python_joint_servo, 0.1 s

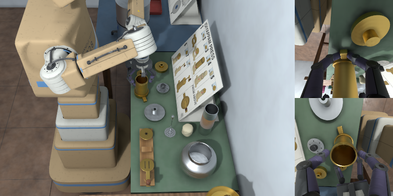R joints 108 -14 -120 95 -55 13 17, 312 -11 100, 0 -1 -100, -100 -3 0, 69, tips 0 -43 146, 0 42 147. L joints 73 25 -113 114 -33 -31 -3, 297 39 15, 16 -49 -86, 95 30 0, 12, tips 0 15 145, 0 -14 146. Torso joints 492. Base. Camera 277 -942 1219, 4 59 -80, 100 -3 3
right.servo_j([1.879, -0.242, -2.092, 1.658, -0.965, 0.227, 0.299])
right.gripper.move(0.069)
right.move_thumb(0.000, -0.043, 0.146)
right.move_index(0.000, 0.042, 0.147)
left.servo_j([1.268, 0.435, -1.965, 1.994, -0.576, -0.547, -0.052])
left.gripper.move(0.012)
left.move_thumb(0.000, 0.015, 0.145)
left.move_index(0.000, -0.014, 0.146)
torso.move(0.492)
base.move(0.000, 0.000, 0.000)

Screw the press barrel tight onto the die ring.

right.servo_j([1.883, -0.244, -2.099, 1.662, -0.958, 0.227, -0.167])
right.gripper.move(0.070)
right.move_index(0.000, 0.044, 0.147)
left.servo_j([1.265, 0.434, -1.966, 1.991, -0.576, -0.544, -0.054])
left.gripper.move(0.000)
left.move_thumb(0.000, -0.001, 0.138)
left.move_index(0.000, 0.009, 0.135)
